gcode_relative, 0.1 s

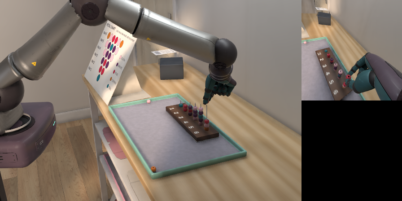R 633 170 138, -32 19 -93, 51 86 0, 3, tips 15 33 125, 16 58 126, 6 44 68, -10 42 61, -22 41 55. Camera 521 -921 598, -6 92 -39, 100 4 -5

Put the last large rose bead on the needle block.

G91 G1 X0.0 Y0.0 Z-2.0 A0.0 B0.0 C0.0 S0.0
